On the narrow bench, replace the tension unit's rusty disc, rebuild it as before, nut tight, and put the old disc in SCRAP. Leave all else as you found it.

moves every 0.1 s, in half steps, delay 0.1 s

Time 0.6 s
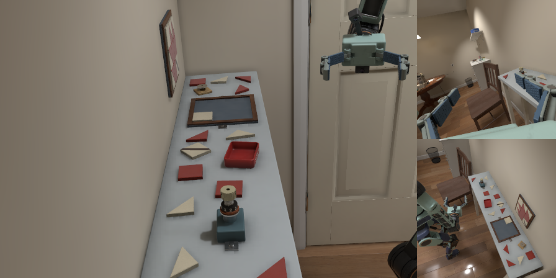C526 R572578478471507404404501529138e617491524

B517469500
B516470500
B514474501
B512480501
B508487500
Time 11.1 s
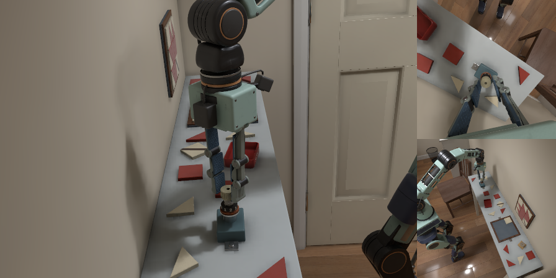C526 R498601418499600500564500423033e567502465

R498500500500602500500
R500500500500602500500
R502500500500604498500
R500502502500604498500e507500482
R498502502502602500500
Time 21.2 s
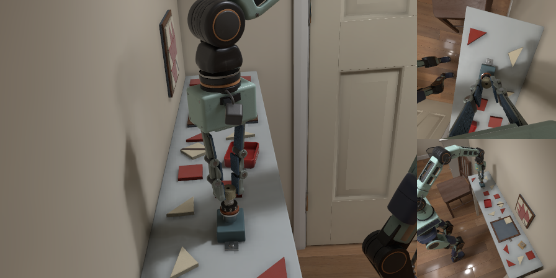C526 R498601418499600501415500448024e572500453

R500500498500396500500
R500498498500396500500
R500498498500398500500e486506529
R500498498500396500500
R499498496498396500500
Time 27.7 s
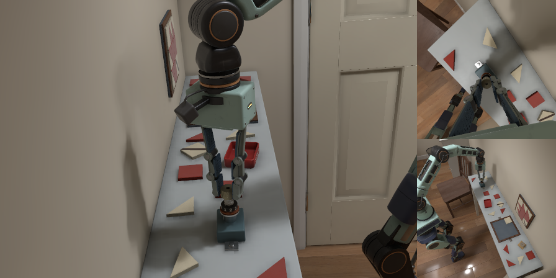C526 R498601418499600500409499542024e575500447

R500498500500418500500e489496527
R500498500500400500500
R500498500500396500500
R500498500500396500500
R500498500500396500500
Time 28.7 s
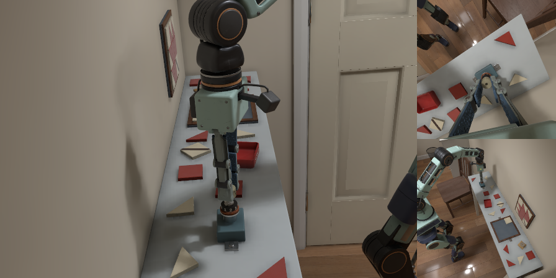C526 R498601418499600500477500403024e570499458

R499498496500396500500
R499498496500396500500
R499498496500396500500
R499498496500396500500e487512527
R499496494498396502500
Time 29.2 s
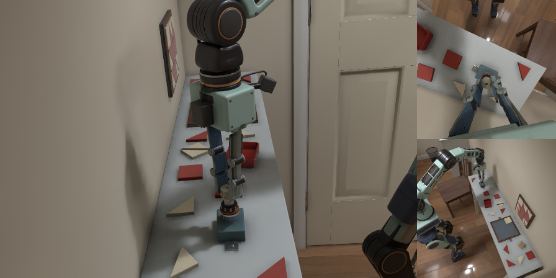C526 R498601419499600500568501426024e567501464

R501496494498398500500
R501496494498396500500
R501496494498398500500
R501496494498396500500
R501496494498396500500
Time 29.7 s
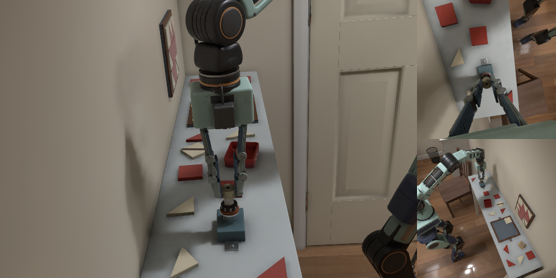C526 R498601419500600500599500514024e564504470

R501496494498396502500
R503496493498396502500
R503496493498396500500
R503496493498396500500e488518521
R503494493498398500500
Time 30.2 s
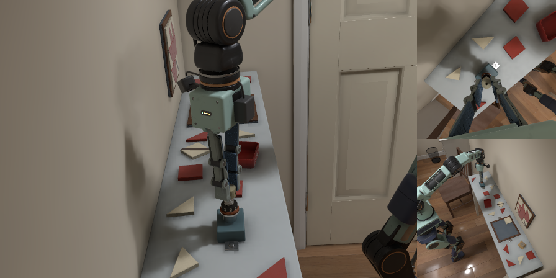C526 R498601419499600501544500590024e562507474

R503494493498396500500
R503494493498402500510
R503494493498440500509
R503494493500478500500
hold
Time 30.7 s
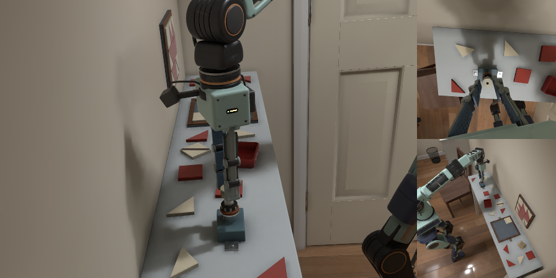C526 R498600418499600500470500595033e560511478

hold
hold
hold
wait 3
R500500500498544498500
R498500502498586498500
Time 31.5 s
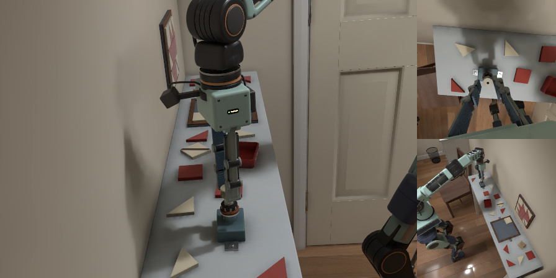C526 R498601418499600500470500595033e560511478

R498500502500602500500
R500502502500604500500e506488489
R500500500500604500500
R498500502500602498500
R498500502500602498500
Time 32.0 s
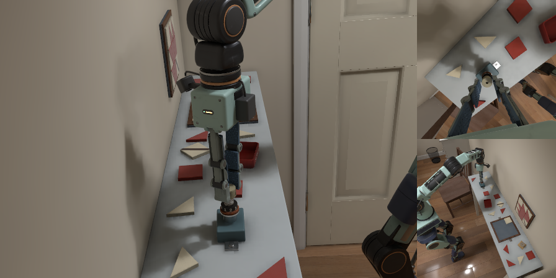C526 R498601419499600500557501582033e562507475

R500500502500602500500
R500500502500604500500
R500500500500604498500
R498500502500602498500
R498500502500604500500e507492484
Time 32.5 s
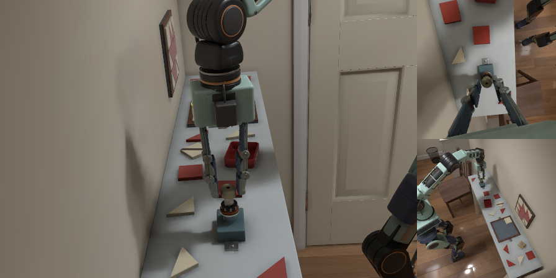C526 R498601419499600500600501500033e565504470

R500500500500602500500
R500502500500602500500
R500500500500602500500
R502500502500602498500
R500500500500604498500
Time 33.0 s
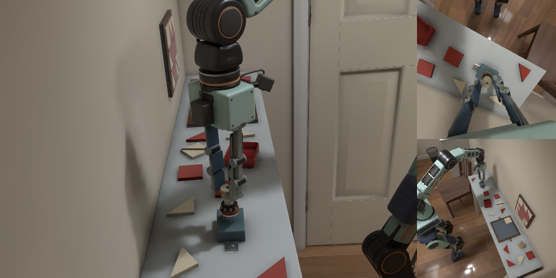C526 R497601419499600500557501418033e567501464

R498500500500604500500
R500500500500602500500
R502500502500604500500
R500502500500604500500e507496482
R500500500500602500500
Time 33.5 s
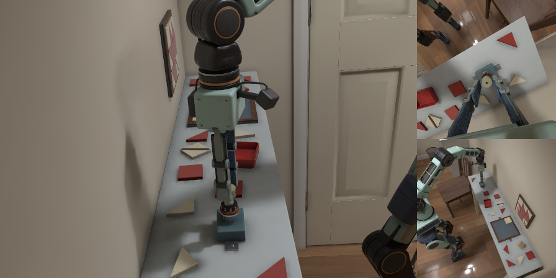C526 R498601419499600500464500407033e570500458

R500500502500602500500
R500500500500604500500
R500500500500602500500
R500500502500602500500
R500500500500604500500
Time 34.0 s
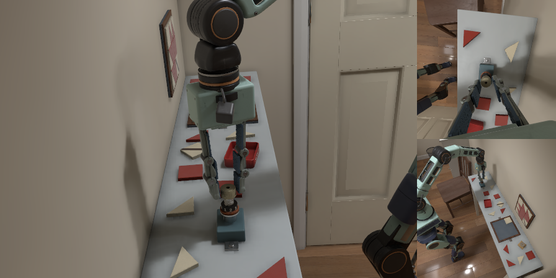C526 R498601419499600500403500477033e573499452

R500500500500596500500
R500502500500560500500
R500500500500522500500
R500500500
R500500500500498500467
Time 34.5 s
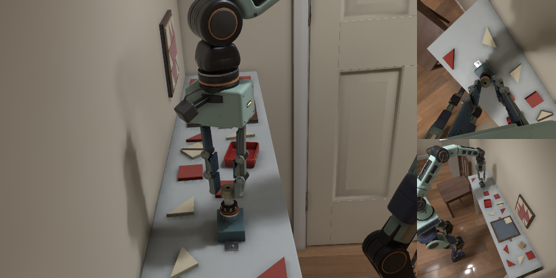C526 R498601419500600500409500542033e575500448

hold
hold
hold
hold
hold
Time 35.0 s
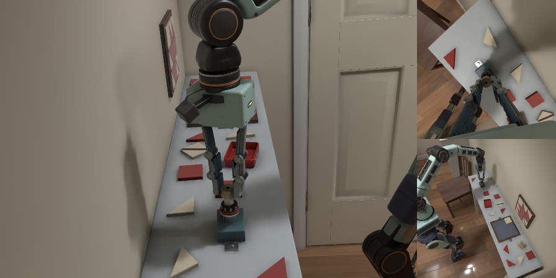C526 R498601419500600500409500541025e575500448

R496500501500494500500
R496498501500458502500
R496498501500418502500e491498524
R496498501500398500500
R496496501500396500500
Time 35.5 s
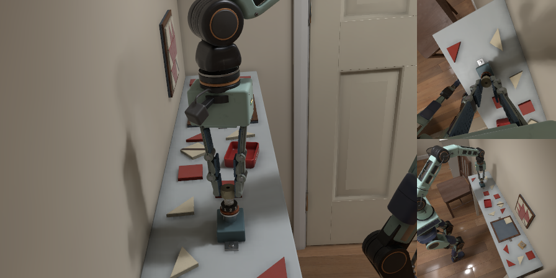C526 R498601419500600501401500512025e574500450

R498496500500398500500
R498496500498396500500
R500496500498396500500
R500496500500396500500
R500496502500398500500
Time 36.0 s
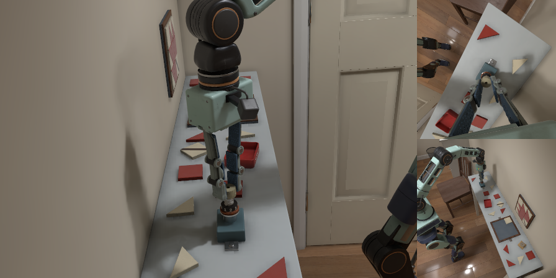C526 R497601419500600500435500424025e571500456

R500496502500398500500
R502494502500396500500
R502494502500398500500
R503494504500396500500
R501494504500396500500e487506529
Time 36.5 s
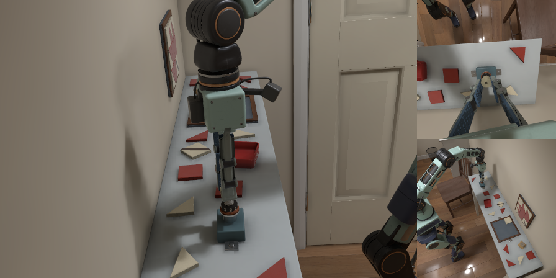C526 R497601418499600500526501403025e568501461

R501494504500396500500
R501494504500398500500
R501494504500398502500
R501492504500396502500
R499492504500396502500
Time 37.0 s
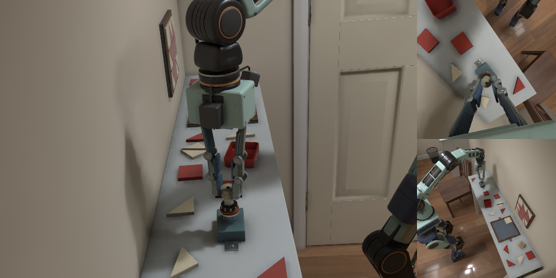C526 R498601418499600500594501467025e565503468

R499492504500396502500
R499498504500398502500
R499502504502398500500
R497502505502398502500e486520521
R496500503500396502500
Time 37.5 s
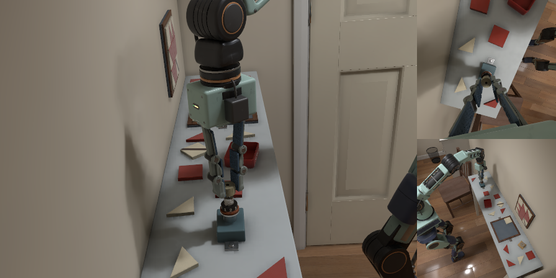C526 R498600418500600499581501559024e563505473

R496500503500396502500
R496500503500398502500
R498502500500398502500
R502502498500404500500
R502502500500438500500
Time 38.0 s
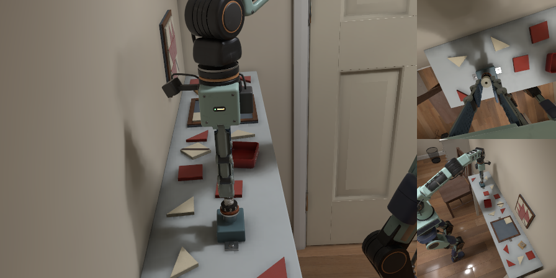C526 R497600419499600500497500600024e560510478

hold
hold
hold
R500492500
R504484497
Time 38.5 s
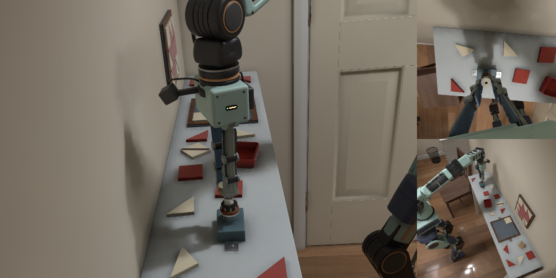C526 R498600419499600500470500595024e560511479

R512480489500506500500
R526488478500512500500
R540512465500520500500
R547536458500524498500
R544562463500528498500e494514483
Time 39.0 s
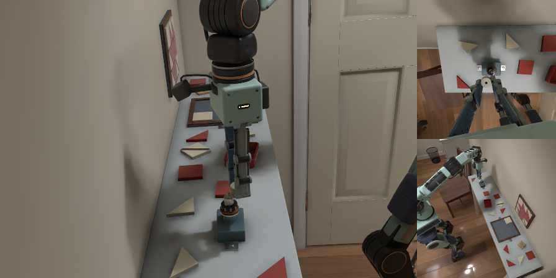C526 R504599413499600500481500598024e562507477

R533576473500528498500
R518574486500524500500
R509560492500520500500
R504542497
R500528500
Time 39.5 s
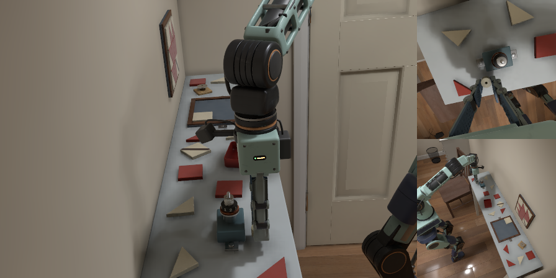C526 R510617408500600500503500600024e560512472

R500516500
R500512500
hold
R500502500500502500519
hold
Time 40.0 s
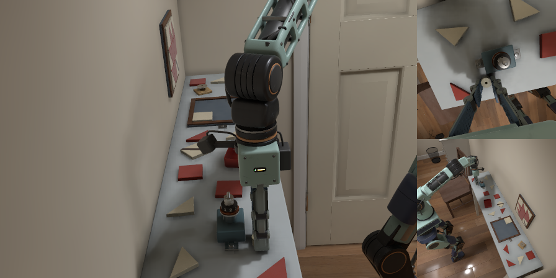C526 R510621408500600500503500600025e559514472

hold
hold
hold
hold
R500490500
R500482500
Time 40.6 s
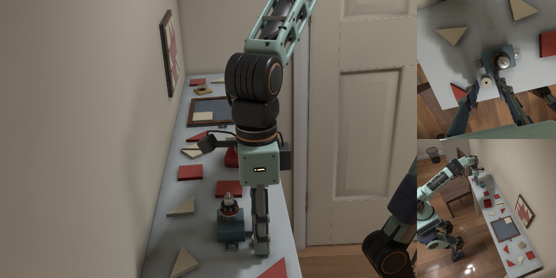C526 R510620408500600500504500600044e559514472

R500474500
R500470500498498502500
R500458502496488509500
R499444506493480518500
R496438509492476522500
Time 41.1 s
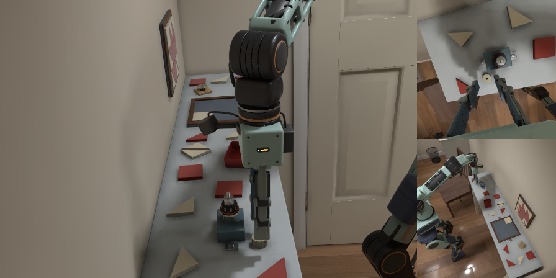C526 R510611408495600498498502600044e561509474

R490440512493476524500
R481448518495474524500
R474452524495474524500e525464544
R465464529496476523500
R461476530496478523500
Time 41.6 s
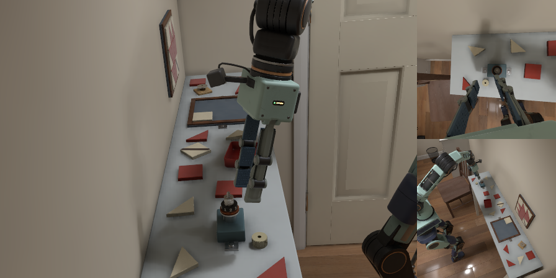C526 R505596413474596488473505596044e570494485

R463496528498480523500
R470510524498482521500
R482516514
R495512505
R500508498500500500500
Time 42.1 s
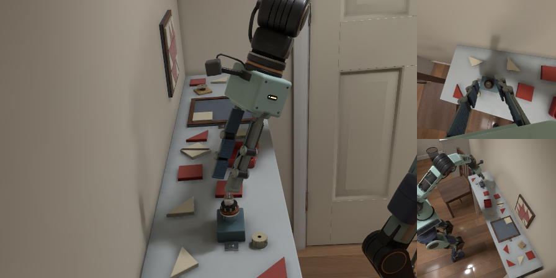C526 R498597419461590482459501591044e573491492

hold
hold
hold
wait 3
R500514502500500500478
R500528502
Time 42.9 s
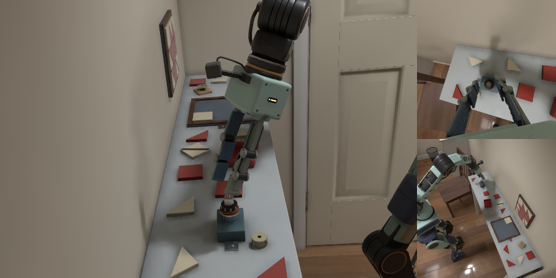C526 R498598419461590482459500591043e573491491

R500536502
R500532500
R500526500
R502518498
R500510500
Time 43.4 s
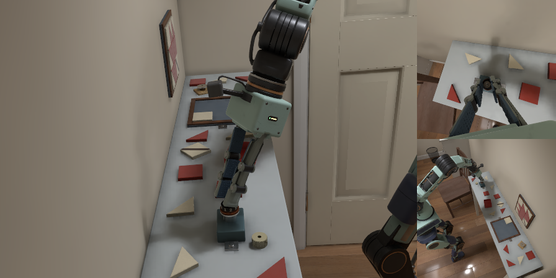C526 R498606419461590482459500591022e570494489

hold
hold
R500500502
R500496502500500500490
hold
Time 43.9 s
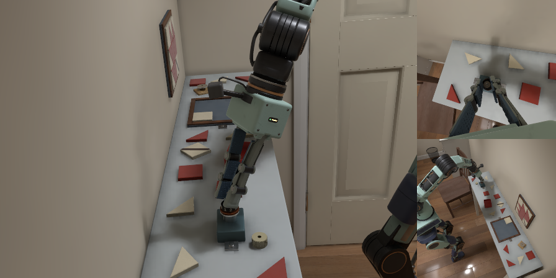C526 R498606419461590482459500591022e570494489

R500496500500500500491
hold
hold
hold
R500488500
R500476500
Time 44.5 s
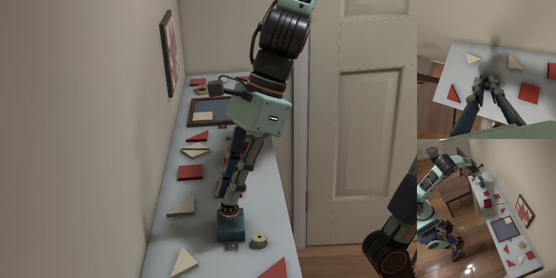C526 R498605419461590482459500591016e570494489

R500466500
R500464502
R509470515
R520484531
R532508549500498500500
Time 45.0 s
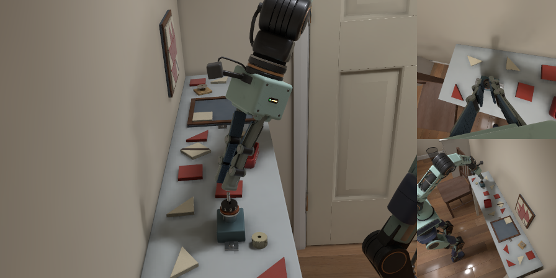C526 R498597421461590482459500591016e574490492

R539534562e521484533
R537562560e508496521
R529578545
R519576525502498498500
R510564510
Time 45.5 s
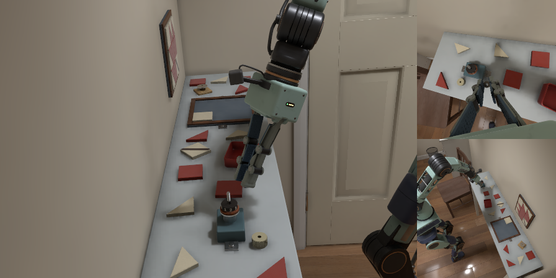C526 R507608435461590482458500591016e578487497

R503546505
R502528502
R502516500
R500510500
R498506500
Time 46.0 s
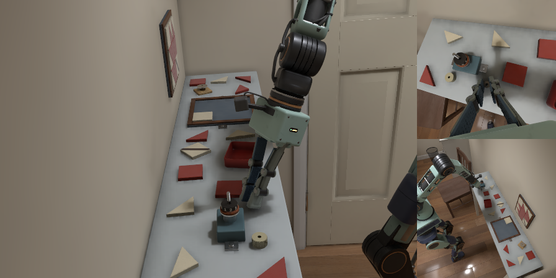C526 R509620436462591482458500591016e573491493

R498502500500500500518
R500500500
hold
hold
hold
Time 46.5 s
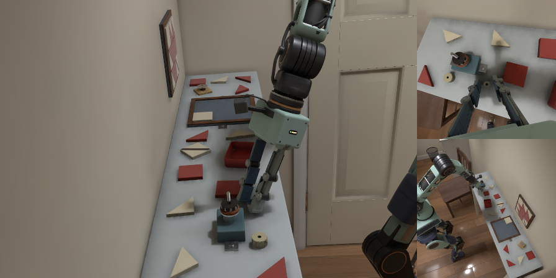C526 R508621436462591482458500591034e573491493

hold
R500480500
R500460500500500502510
R498442498
R492434491
R481426475
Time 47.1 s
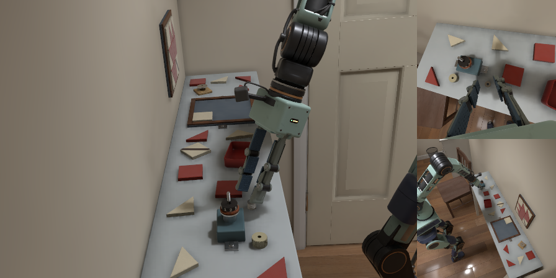C526 R508613436461590482458499591044e577487494

R473428458500502500500
R465446446
R461468436
R465494448e467530478
R474512462498502500500
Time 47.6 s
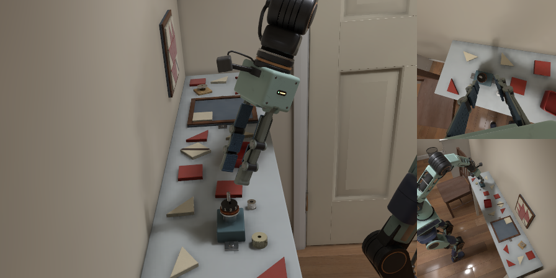C526 R501597424461591483459500591044e576488493

R486526482
R497534495
R500536500
R500532502
R500524500
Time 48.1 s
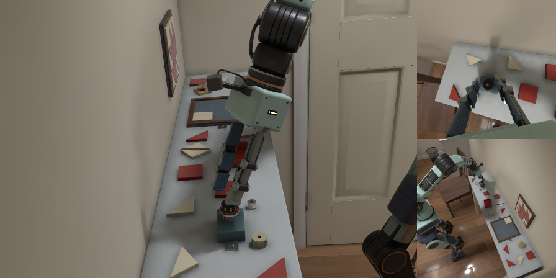C526 R497604419461590483459500591044e571493489

R500516500
R500508500
hold
hold
R500500500500500500481
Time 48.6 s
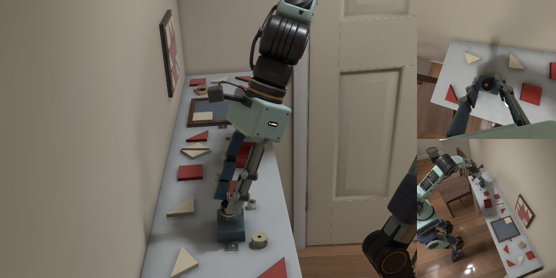C526 R497608419461590482459500591044e570495488

hold
hold
hold
hold
hold
R500484500
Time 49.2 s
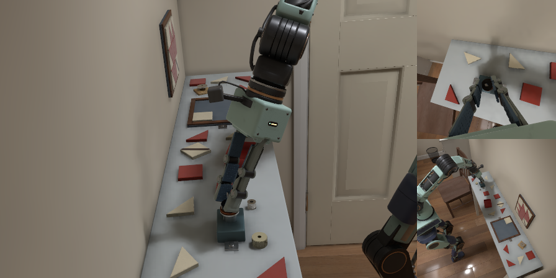C526 R497608419461590482459500591027e570495488

R500468500
R500456500
R502454502
R513464505500504500500
R531484510502508500500
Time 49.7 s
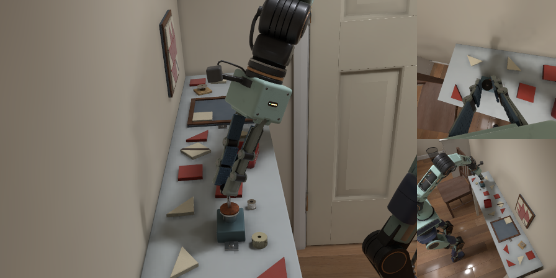C526 R498598419461590482460500592027e573491490

R548512515502514498500
R558538517500518498500
R554564516500520500500e509490464
R541578512500520500500
R524576507500518498500
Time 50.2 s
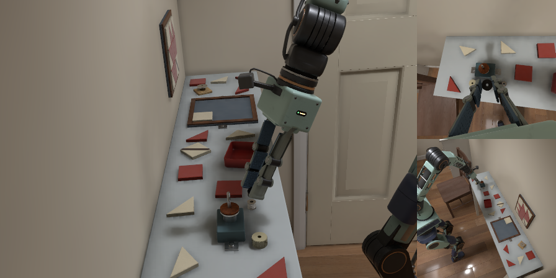C526 R511607423458590489474500596027e578485485

R511560502500514498500
R506544501500510500500
R502528500
R502516500502500500500
R500510500
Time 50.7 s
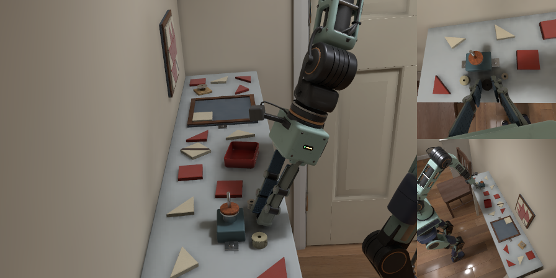C526 R513620424458590492483500598027e574489477

R500506500
R500502500500500500517
hold
hold
hold
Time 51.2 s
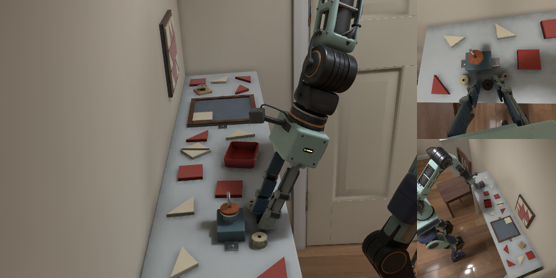C526 R513620423458590493482500598043e574490476

hold
hold
R498488502
R498472502
R496452499500492500500
R491436496500486500500
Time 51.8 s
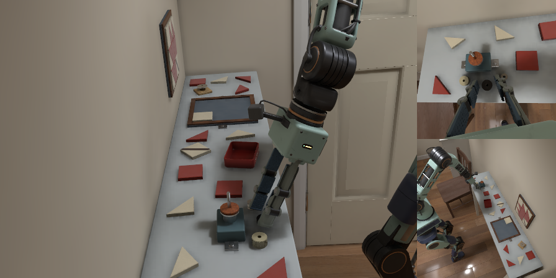C526 R513618424458590493483500598044e575489477

R478426494500482500500
R465422491500480500500
R450436486498480500500
R441456481498482500500
R447486482500486500500
